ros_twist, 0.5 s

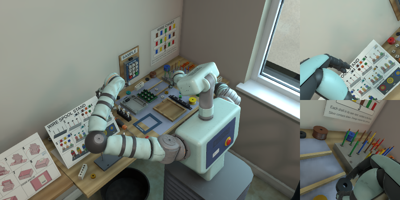R 607 -440 45, 27 15 -95, 50 -87 0, 15, tips 13 19 104, 13 58 105, 5 37 57. L 485 217 407, 0 0 -100, -100 0 0, 81, tips 13 10 103, 18 -89 104, 3 -90 105. Base. Camera -461 890 1441, 51 -54 -67, -72 -69 0

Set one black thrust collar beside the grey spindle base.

right_twist: {linear: {x: -0.064, y: 0.097, z: 0.090}, angular: {x: 0.00, y: 0.00, z: 0.00}}
right_gripper: {position: 0.000}
right_thumb: {thumb_x: 0.000, thumb_y: 0.007, thumb_z: -0.002}
right_index: {index_x: 0.001, index_y: -0.010, index_z: -0.003}
right_middle: {middle_x: 0.000, middle_y: 0.002, middle_z: -0.006}
left_twist: {linear: {x: -0.001, y: 0.000, z: 0.000}, angular: {x: 0.00, y: 0.00, z: 0.00}}
left_gripper: {position: 0.081}
left_thumb: {thumb_x: 0.000, thumb_y: 0.000, thumb_z: 0.000}
left_index: {index_x: 0.000, index_y: 0.000, index_z: 0.000}
left_middle: {middle_x: 0.000, middle_y: 0.000, middle_z: 0.000}
cmd_vel: {linear: {x: 0.000, y: 0.000}, angular: {z: 0.000}}
